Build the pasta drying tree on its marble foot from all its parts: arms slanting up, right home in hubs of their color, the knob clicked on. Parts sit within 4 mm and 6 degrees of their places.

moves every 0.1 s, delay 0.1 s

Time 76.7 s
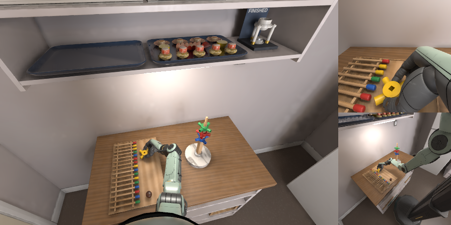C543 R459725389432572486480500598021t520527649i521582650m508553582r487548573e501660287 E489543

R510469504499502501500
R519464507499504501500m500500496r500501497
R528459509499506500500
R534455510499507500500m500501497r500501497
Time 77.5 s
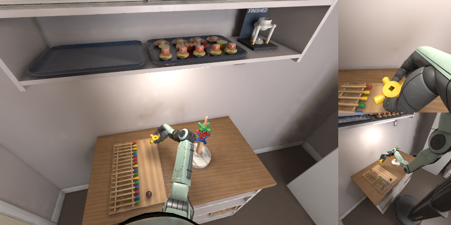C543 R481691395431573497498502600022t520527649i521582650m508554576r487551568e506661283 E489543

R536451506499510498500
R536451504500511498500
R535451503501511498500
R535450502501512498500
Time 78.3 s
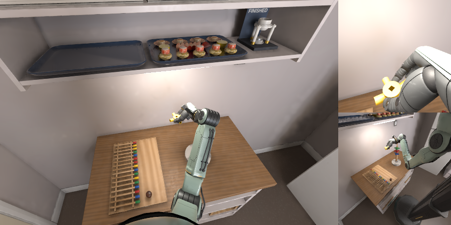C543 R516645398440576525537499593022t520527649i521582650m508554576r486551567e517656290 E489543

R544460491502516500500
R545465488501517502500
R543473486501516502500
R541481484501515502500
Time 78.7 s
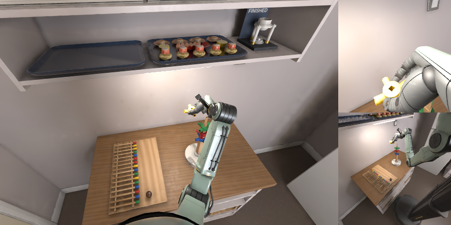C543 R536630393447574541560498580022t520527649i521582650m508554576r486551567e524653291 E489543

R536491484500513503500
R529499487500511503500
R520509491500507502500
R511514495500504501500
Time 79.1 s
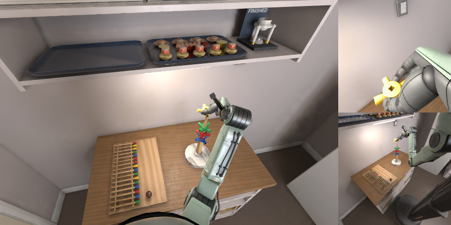C543 R549628388452572550572500570022t520527649i521582650m508554576r486551567e527654289 E489543

R504510498
hold
hold
Rt502511498i501489497
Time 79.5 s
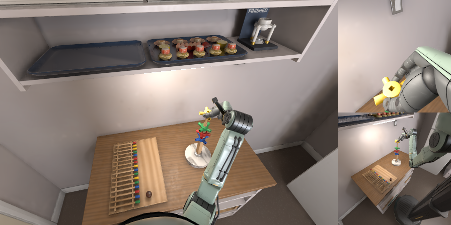C543 R551631387452572551573500568022t520527649i521582650m508554576r486551567e526656285 E489543

R500501500
R500504499499501499500
R499507499498501498500
R499506500
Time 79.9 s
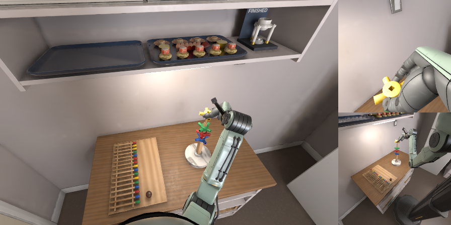C543 R551633387454573550574500567022t521527649i520582650m508554576r486551567e525656285 E489543

R499504500
R500503500
R500503500
R500503500
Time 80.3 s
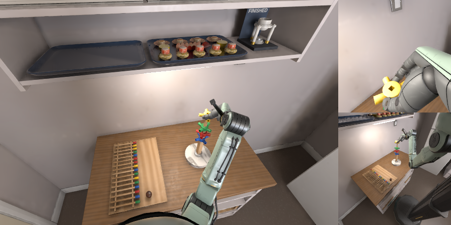C543 R551635387454574550574500568022t521527649i520582650m508554576r486551567e525657284 E489543

R500503500
hold
R500501499
hold
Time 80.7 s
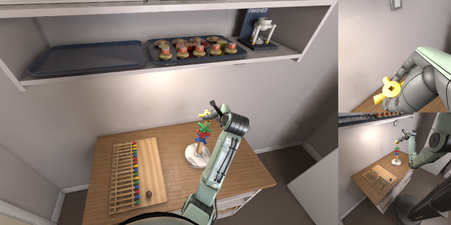C543 R551636387454574550574500568022t521527649i520582650m508554576r486551567e524657284 E489543

hold
R500503500
R500508500
R499512500
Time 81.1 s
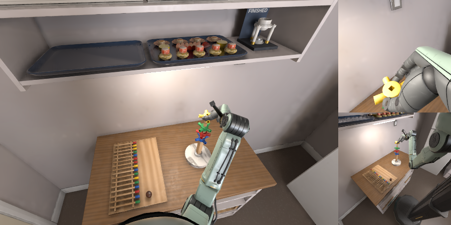C543 R551637387454574550574500567022t521527649i520582650m508554576r486551567e524657283 E489543

R499514500
R500514500
R500512500
R500508500t499511498
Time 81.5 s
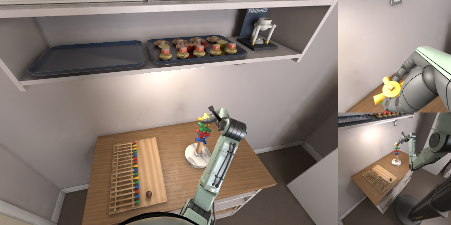C543 R551644387454574550574500568022t521527649i520582650m508554576r486551567e522660280 E489543

R500506500t500508499i501492499
R500504499t500503500i500497500
R500502499t501500500i500501500
Rt501499500
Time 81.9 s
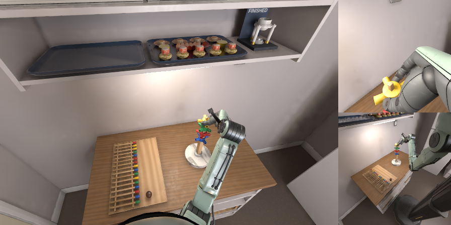C543 R551645387454573550574500568023t520526649i520583650m508554576r486551567e521660279 E489543

hold
Rt500499500i500501500
Rt500497500i500503500
Rt500494500i500508500m500499504r500499503
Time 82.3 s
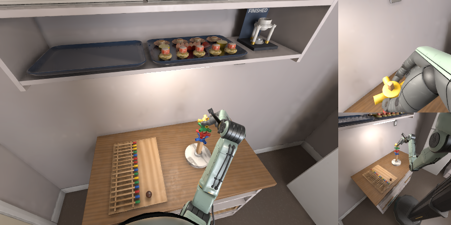C543 R551646387454574550574500567025t521525649i520584650m508554576r486551567e521660279 E489543

R502496498t499495500m500500507r500498507
R505491494t499498500m500500507r500497508
R509485489m500500507r500499507
R513480486m500499506r500500505
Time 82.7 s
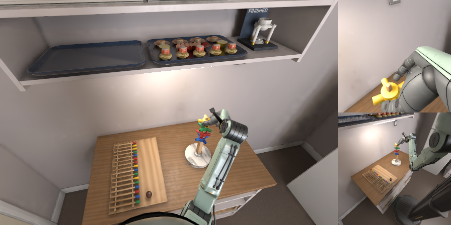C543 R553642384454573550574500567033t520520649i520592650m508553584r487548576e523660279 E489543

R513475485m499499505r500500503
R509471486r500500502
R504478491m500500501
R501490497
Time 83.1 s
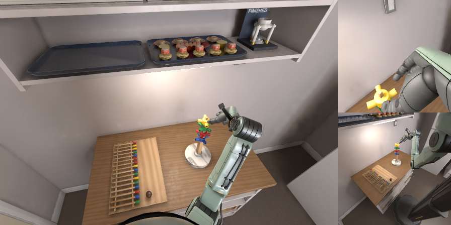C543 R557632379454573550574500567033t520520649i520592650m508552589r487549579e528657281 E489543

hold
hold
hold
Rt500499500i500502501m500500502
Rt499491501i502511502m499502516
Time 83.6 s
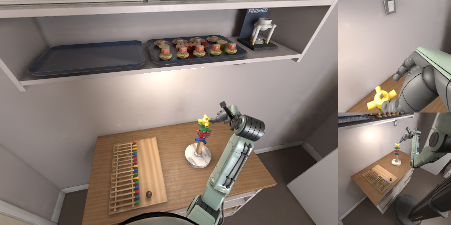C543 R557631379454574550574500567033t520520649i520593650m508552590r487549579e529656282 E489543

Rt499479501i505523501m498515540
Rt500473499i507523499m499551554
Rt501477497i507520497m501567540
Ri506511497m502553516
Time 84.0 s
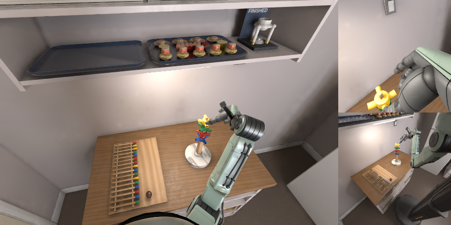C543 R557631379454574550574500568086t519496650i526617651m506585643r487549579e529656282 E489543

Ri504506499m502527502
hold
Rm500503500
hold
hold
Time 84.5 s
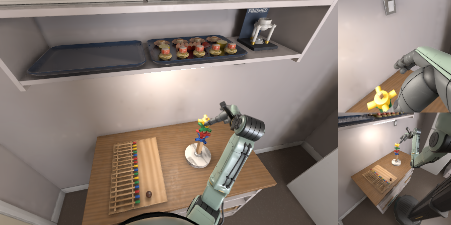C543 R557631379454574550574500567115t520487647i531626649m508626650r487549579e529656282 E489543

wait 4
R491498506500498498500t500508501i500493501m500497499
R481497512499496496500t500512501i500490501m500493499
R471497518499493494500t499513501i500489501m500491500
R463499521498491493500t499511500i500490500m500490500
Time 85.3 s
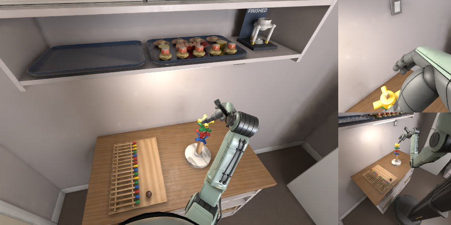C543 R550630383455576546569497572099t520499649i531615650m508619649r487549580e526655286 E489543

R454505523497489493500t500511500i500490500m500489500
R447510525496487492500t500511500i500490500m500489500
R443515524495487492500t500511500i500490500m500489500
R442519521495487493500t500511500i500489500m500490500
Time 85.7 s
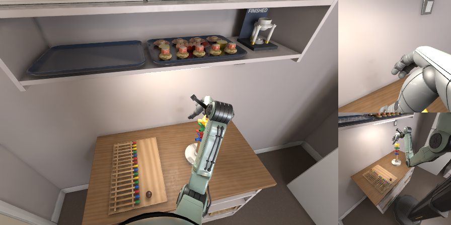C543 R530633392457583535556494583075t519511649i531604650m508606650r487549580e520654292 E489543

R442522518494488493500t500510500i500489500m500490500
R442523517494488493500t500509500i500489500m500489500
R442524516495488493500t500508500i500490500m500489500
R442525514495488493500t500508500i500489500m500489500
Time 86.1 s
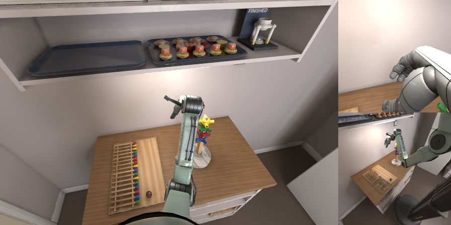C543 R504644400462590518539498592049t519523649i531589650m508593650r487549580e509653297 E489543

R442526513495489493500t500509500i500489500m500490500
R442526513495489493500t500509500i500489500m500489500
R442526512495489493500t500510500i500494500m500489500
R442526511496489493500t500499500i500498499m501500500
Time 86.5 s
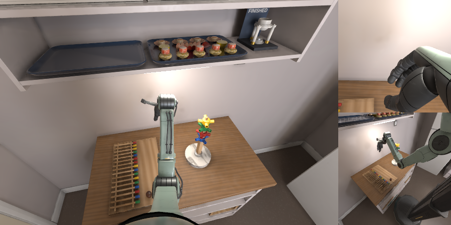C543 R476657406472596502520503598021t519535649i531575650m508577650r487549580e494650302 E489543

R441526510496489493500t500503499i499495499m500499499r500500499
R441526509496489492500t500501500i500498500m500498500r500499500
R441525508496488492500t500504500
R441525507496489493500t500503500m500496500r500500501
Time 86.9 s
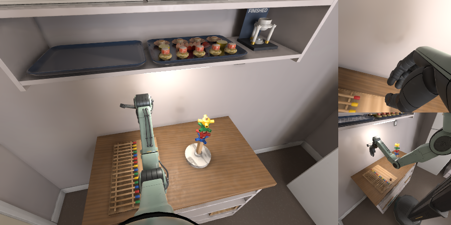C543 R449669410484598491502509600017t520537649i531572650m508575650r487548579e481644307 E489543

R441525505497489493500i500498499m500499499r500501500
R443523503498489493500t500501500i500499500m500499500
R451520501499490494500t500501500
R458517500500492495500t500505499i500498500m500498500r500500498
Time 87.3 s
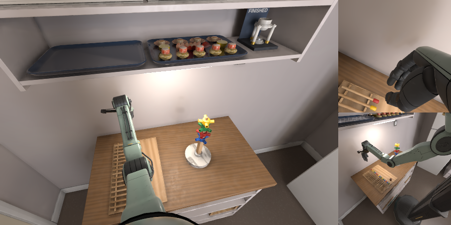C543 R425680410498599484487515598014t520540648i531571650m508573650r487549579e467635312 E489543

R466513499501494496500t500501500i500501500m500499500r500499500
R474510499501495498500
R487505500501497499500r500500501
R497501500
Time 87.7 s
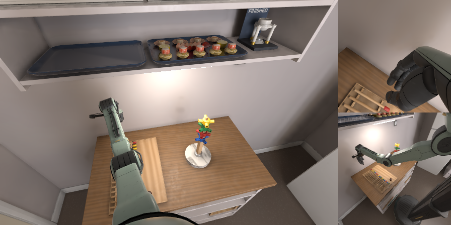C543 R414684410504599485480516597012t520541648i531572650m508572649r487548579e461630314 E489543

Rt500499500
hold
hold
hold
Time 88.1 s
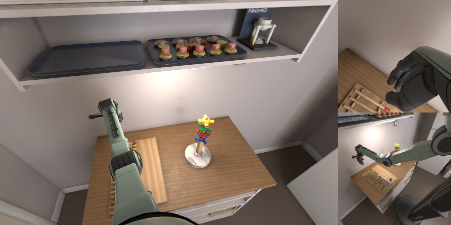C543 R414684410504599485480515597013t519540648i531572650m508572649r487549579e460630313 E489543

R500502500
R501506500e500505501
R501513500e500513501
R500520500e500518501
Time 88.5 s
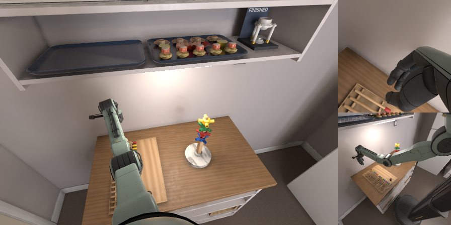C543 R414685410504599485480515597013t519540648i531572650m508572649r487549579e460630313 E489543

R500524501e500519501
R500522500e500519501
R500519500e500519500
R500518500e500519501
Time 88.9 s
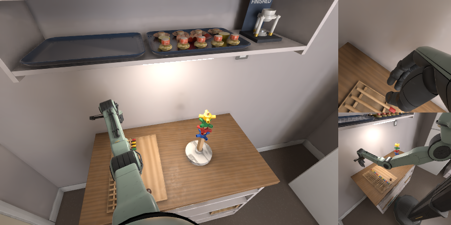C543 R414687410504599485480515597013t519540648i531572650m508572649r487549579e461630313 E489543

R500518500e500519501
R500519500e500519500
R500517500e500519500
R500518500e500519501
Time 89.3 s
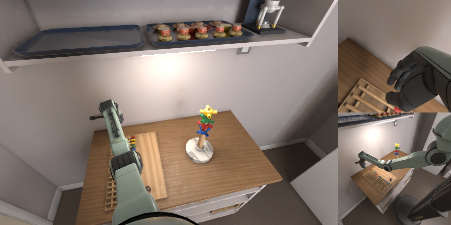C543 R414686410504599485480515597013t519540648i531572650m508572649r487549579e461630313 E489543

R500518500e500519501
R500519500e500519500
R500518500e500519500
R500514500e500519501
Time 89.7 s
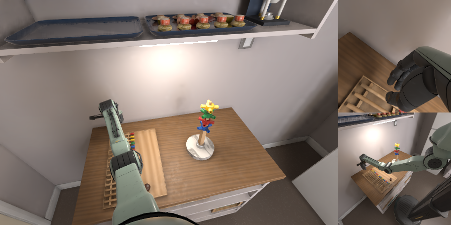C543 R414686410504599485480515597013t519540648i531572650m508572649r487549579e460630313 E489543

R500507500e500513501
hold
hold
hold
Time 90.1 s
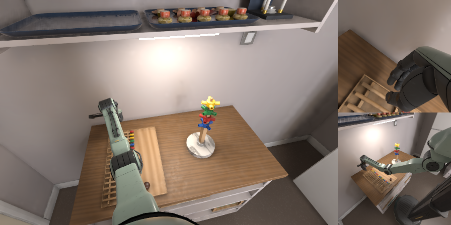C543 R414684410504599485480515597013t519540648i531572650m508572649r487549579e460630313 E489543

hold
R500502500
R500506500499500500500
R501510500
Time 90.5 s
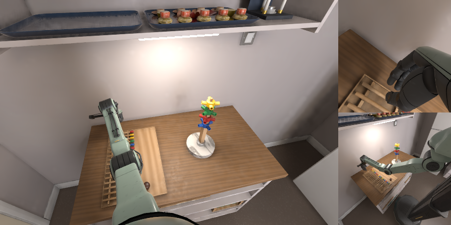C543 R414685410504599485480515597013t519540648i531572650m508572649r487549579e460630313 E489543

R501512501
R500515500
R500516500
R500515500500500501500
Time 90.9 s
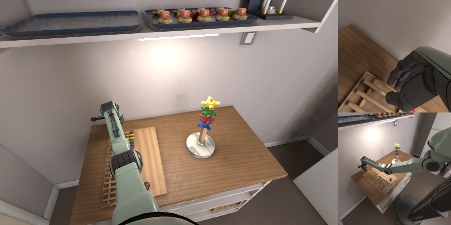C543 R414691410504599484480516597013t519540648i531572650m508572649r487549579e460629314 E489543

R500509500
hold
hold
hold
R501505500
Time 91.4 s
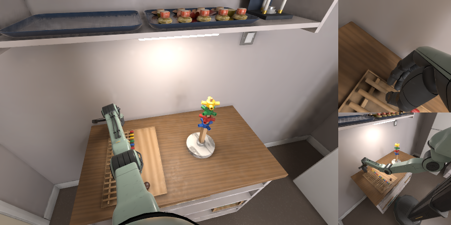C543 R414694410503599484480516597013t519540648i531572650m508572649r487549579e461629314 E489543

R502509499
R502510499
R501509500
R500507500501500499500
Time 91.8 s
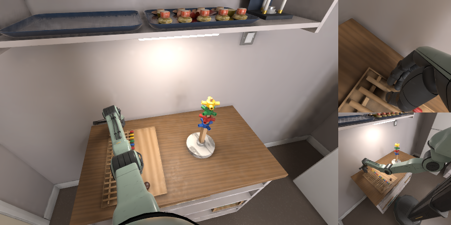C543 R414698410503599484480516597013t519540648i531572650m508572649r487549579e461630314 E489543

R499505500
R499504500500500500500
hold
Rm500501501
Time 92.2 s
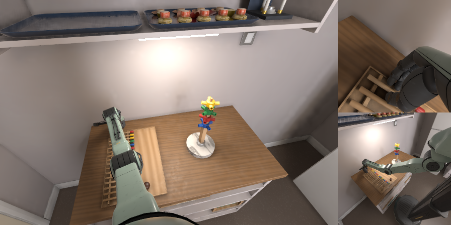C543 R414699411504599485480515597013t519539648i531571650m508571649r487549579e460629314 E489543

Rt500500501i500499500m500500501
Rt500500501i500496500m500497501
Rt501500500m500496501
Rt500500499i500496500m500495500
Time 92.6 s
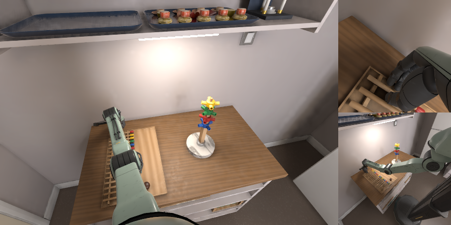C543 R414699411503599485480515597011t519539649i531569650m508569650r487549579e460629314 E489543

Ri500496500m500494499
Ri500496500m500495500
Ri500496500m501500500
Rt501505499i500500499m500499498
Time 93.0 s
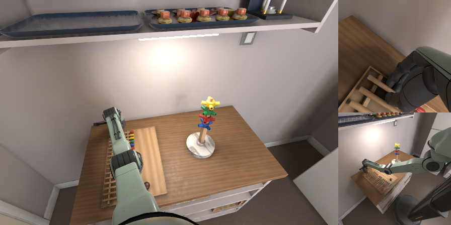C543 R414700411503599485480516597007t519538648i531565650m508564651r487549579e461629314 E489543

Rt501510498i499499499m499497498r500500497
Rt501513496i499497498m499495497r500500496
Rt501511497
Rt501511497i499495498m500494497r500500497
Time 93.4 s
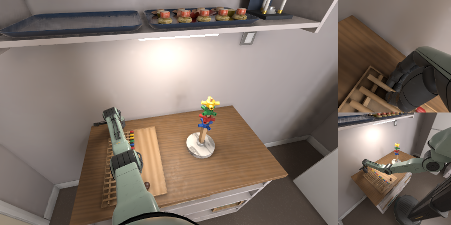C543 R414700410503599485480516597006t519540648i531565650m508565650r487549577e461629314 E489543

Rm500494498r500500497
Rr500500497
Rr500501497
hold
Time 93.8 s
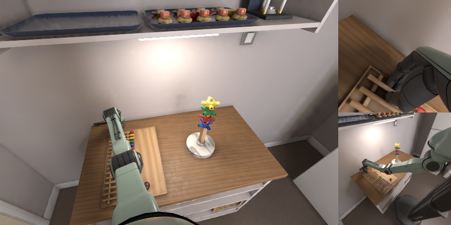C543 R414700410503599485480516597005t519540648i531565649m509565650r487549573e461629314 E489543

R500498500r500501497
R500495500
R500491500r500501497
R501488500
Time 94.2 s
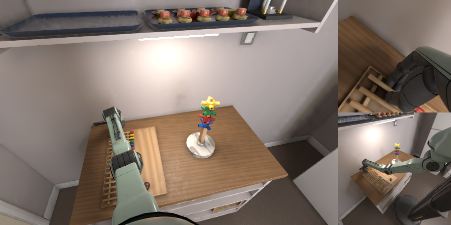C543 R414698410504599485480516597005t519540648i531565649m509565650r487550569e461630313 E489543

R502485501
R505484501499500499500
R513482503497498497500
R523481505496496495500
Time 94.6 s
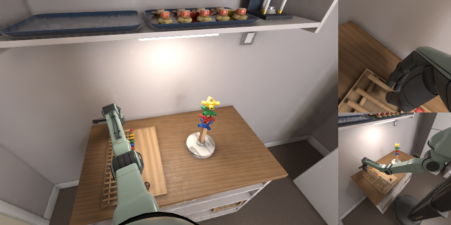C543 R416692411505599484479517596005t519540648i531565649m509565650r487551568e462629315 E489543

R535481508494494493500
R545481509493493492500
R552479509492491491500
R556480508491490490500
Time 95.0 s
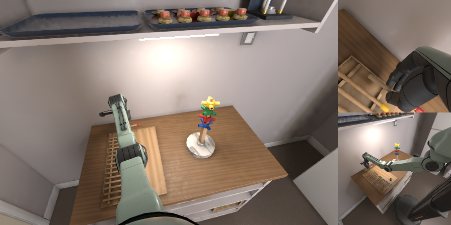C543 R431684413515596477474526593005t519540648i531565649m509565650r487551568e466625319 E489543

R557478508491490490500
R558477508492491491500
R557477507493491491500
R557477505493490491500
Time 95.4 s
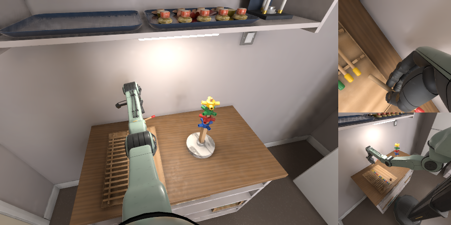C543 R457674416532589469465542584005t519540648i531565649m509565650r487551568e474616328 E489543

R557477504492490492500
R558478504492490492500
R557477503493490492500
R557477501493490493500
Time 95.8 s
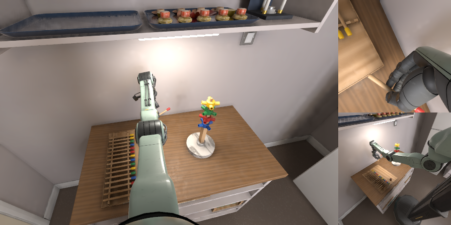C543 R483664418548581466459555572005t519540648i531565649m509565650r487551568e484607334 E489543

R557477500494490493500
R557477499494490493500
R557477499494490493500
R557477499493490494500
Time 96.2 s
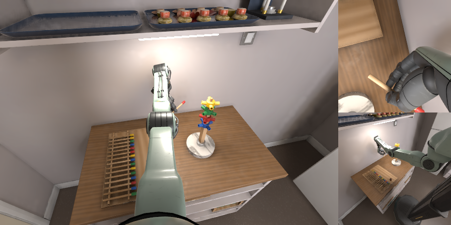C543 R513652418563570467454568558005t519540648i531565649m509565650r487551568e497598338 E489543

R557476499494490494500
R556476499495490494500
R551479497495491494500
R545482496496492495500t502511497i499496499m499494497r500501500
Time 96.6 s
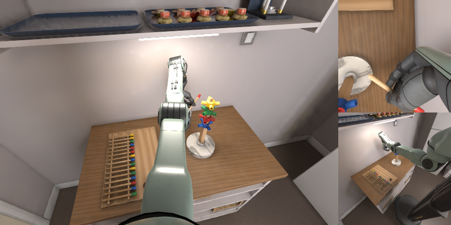C543 R539641418573562472453576544005t519540648i531565649m509565650r487551568e507589340 E489543

R538488496497494496500
R533493495498496497500
R526497493499498498500
R520501493
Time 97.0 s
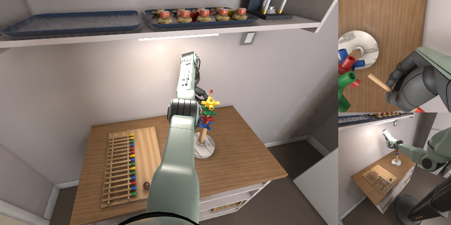C543 R556636416579557476453580537005t520540648i531566650m508564650r487552568e514590339 E489543

R510502496
R503501498
hold
hold
